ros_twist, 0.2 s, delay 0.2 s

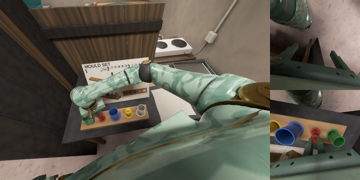R 382 70 102, 0 1 -100, -8 100 1, 14. L 171 327 65, 0 0 -100, 1 100 0, 110. Base. Head -28 55. Camera 115 -33 627, 50 -26 -82, -46 -89 0

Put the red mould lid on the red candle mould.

right_twist: {linear: {x: 0.003, y: 0.005, z: -0.020}, angular: {x: 0.00, y: 0.00, z: 0.00}}
right_gripper: {position: 0.000}
left_twist: {linear: {x: 0.000, y: 0.000, z: 0.000}, angular: {x: 0.00, y: 0.00, z: 0.00}}
left_gripper: {position: 0.110}
cmd_vel: {linear: {x: 0.000, y: 0.000}, angular: {z: 0.00}}
head: {pan: 0.00, tilt: 0.00}
